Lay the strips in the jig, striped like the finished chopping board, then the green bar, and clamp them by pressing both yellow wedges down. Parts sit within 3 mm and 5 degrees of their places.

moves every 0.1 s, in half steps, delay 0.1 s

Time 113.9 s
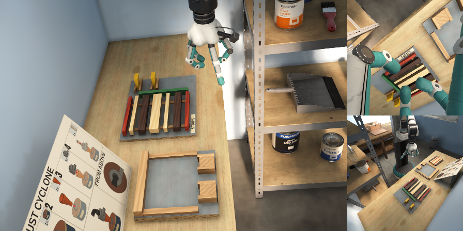C542 R501671495500600500400500507034t500475633i611464631m515520632r486520632l389464631e576573435

Re504524496
Ri501500499l499500499e503522497
Re501518499
R503500500
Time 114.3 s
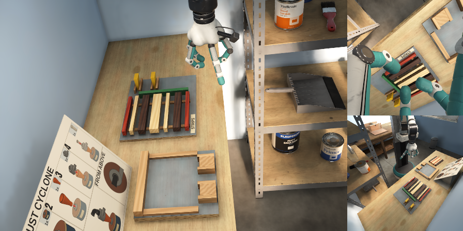C542 R501671495500600500400500507034t500475633i613463630m515520632r486520632l387463629e577576434

Re500510500
Ri502499498l498499498
hold
R501498499
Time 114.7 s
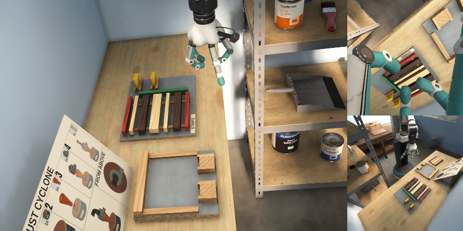C542 R501671495500600500400500507034t500475633i612464630m515520632r486520632l388464630e577578433

Ri501500499l499500499
hold
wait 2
R503498497 B501499500
R504498496
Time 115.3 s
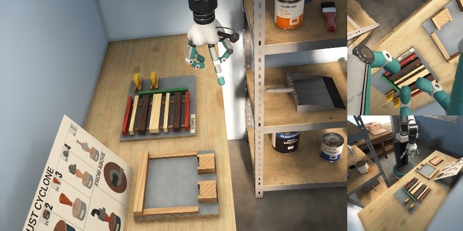C542 R501671495500600500400500507034t500475633i613464629m515520632r486520632l387464629e577578433

R504500496 B502498500
R505500494 B502498500
R505498491 B503497500
R507498490 B503496500
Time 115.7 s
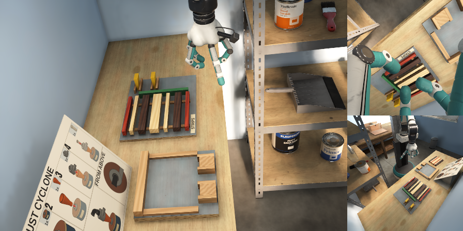C542 R501671495500600500400500507034t500475633i613464629m515520632r486520632l387464629e577577434

R507498490 B503496500
R507500490 B504496500
R508498486 B505495500
R508498486 B505494500
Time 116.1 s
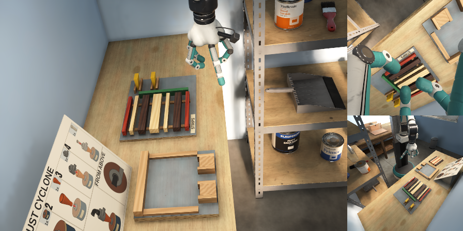C542 R501671494500600500400500507034t500475633i613464629m515520632r486520632l387464629e577576434

R508498486 B505494500
R509498484 B505494500
R511498483 B506493500
R511498480 B507493500
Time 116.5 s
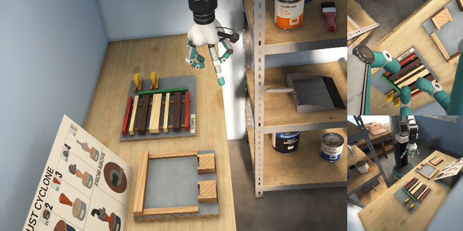C542 R501671494500600500400500507034t500475633i613464629m515520632r486520632l387464629e577574436

R509500481 B507492500
R511500480 B507492500
R514498480 B508491500
R513498477 B508491500
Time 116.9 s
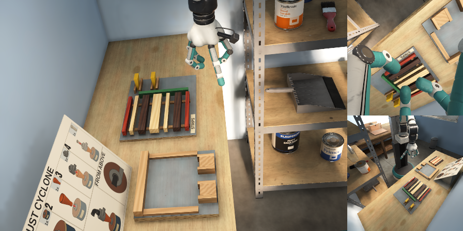C542 R501671494500600500400500507034t500475633i613464629m515520632r486520632l387464629e577572437

R512498478 B508491500
R513498477 B508491500
R513498474 B509490500
R513498474 B510489500
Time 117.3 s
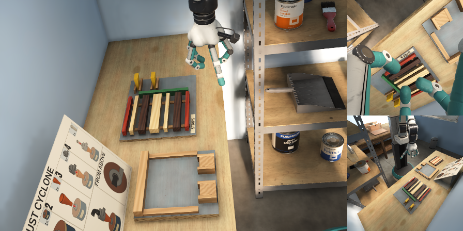C542 R501671494500600500400500507034t500475633i613464629m515520632r486520632l387464629e578569439

R513498474 B510489500
R515498473 B510489500
R516498471 B510489500
R516498471 B510489500
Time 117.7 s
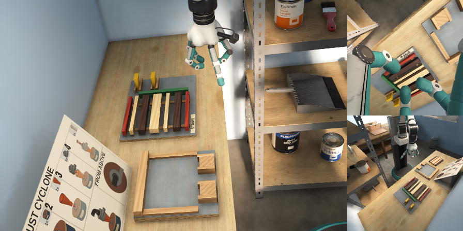C542 R501671494500600500400500507034t500475633i613464629m515520632r486520632l387464629e578567441

R516500471 B510488500
R516498471 B510488500
R516498471 B511488500
R516498471 B511488500
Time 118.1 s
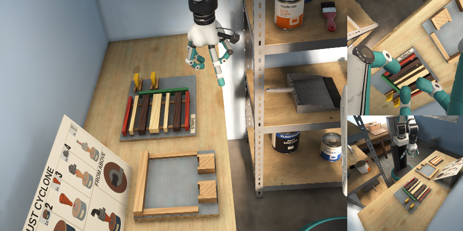C542 R501671494500600500400500507034t500475633i613464629m515520632r486520632l387464629e579565444

R515498470 B511487500
R516498468 B511487500
R518498470 B511487500
R518498470 B511488500
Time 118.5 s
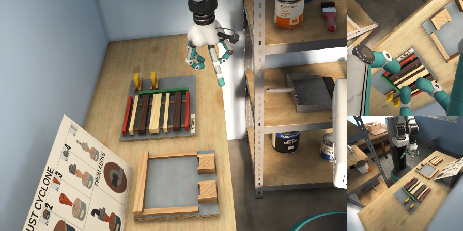C542 R501671494500600500400500507034t500475633i613464629m515520632r486520632l387464629e580563447

R518500470 B512488500
R516498468 B512487500
R516498468 B511487500
R518498470 B511487500
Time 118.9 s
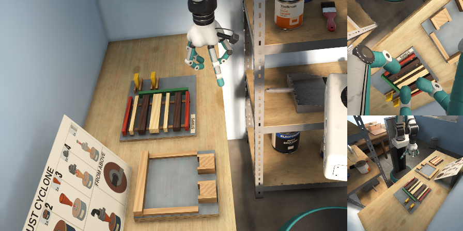C542 R501671493500600500400500507034t500475633i613464629m515520632r486520632l387464629e581561451

R519498468 B512487500
R518498470 B512487500
R516500471 B511488500
R516498471 B511488500
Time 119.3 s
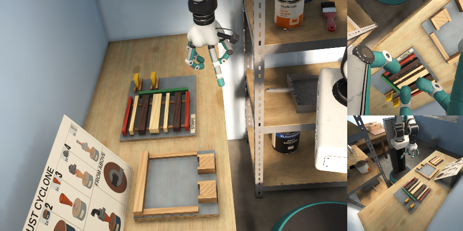C542 R501671494500600500400500507034t500475633i613464629m515520632r486520632l387464629e582560455

R516498468 B511487500
R516498471 B511487500
R516500474 B510488500
R516500471 B510489500
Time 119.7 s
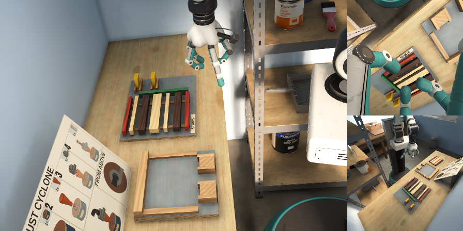C542 R501671494500600500400500507034t500475633i613464629m515520632r486520632l387464629e583559459

R515498470 B510489500
R515498473 B511489500
R515498476 B510489500
R515498476 B510489500
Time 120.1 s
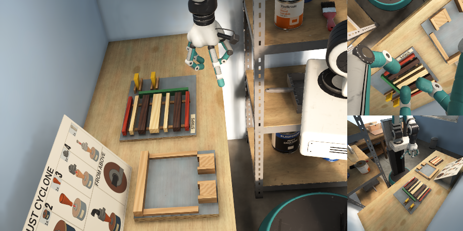C542 R501671493500600500400500507034t500475633i613464629m515520632r486520632l387464629e584559462

R515498476 B509489500
R513500477 B509489500
R513500477 B509490500
R511498477 B509491500
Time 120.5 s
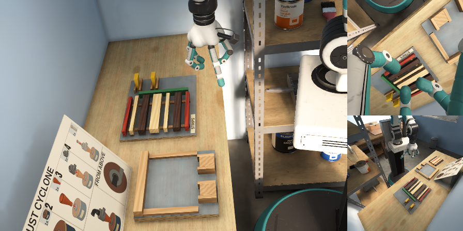C542 R501671493500600500400500507034t500475633i613464629m515520632r486520632l387464629e586559466

R512498478 B508491500
R511498480 B507491500
R512500481 B507492500
R511500483 B507492500
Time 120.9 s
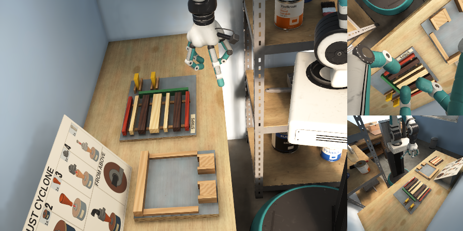C542 R501671493500600500400500507034t500475633i613464629m515520632r486520632l387464629e587559471

R508498483 B507492500
R509498484 B507493500
R511500486 B506494500
R508500486 B505494500
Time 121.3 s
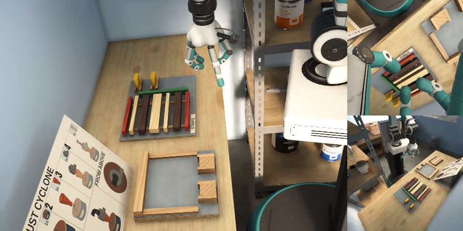C542 R501671493500600500400500507034t500475633i613464629m515520632r486520632l387464629e588559474

R507498487 B505494500
R507498490 B505495500
R508500491 B504495500
R507500490 B503496500
